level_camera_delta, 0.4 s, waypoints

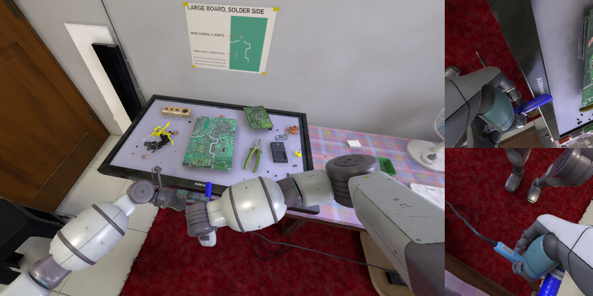R -41 802 224, 8 74 67, -11 67 -73, 13, tips 20 42 153, 31 74 154, 6 76 155. L -72 710 282, 100 1 -3, 1 -100 -1, 19, tips 21 -40 153, 31 -80 155, 6 -79 155. Base. Head 0 52. Camera 1322, 0 78 62, 100 0 0

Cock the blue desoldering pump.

R502501526497501500487t504529489i499481493m500490495 L501499515500500500485t502487496i500510497m500507497 B500500500
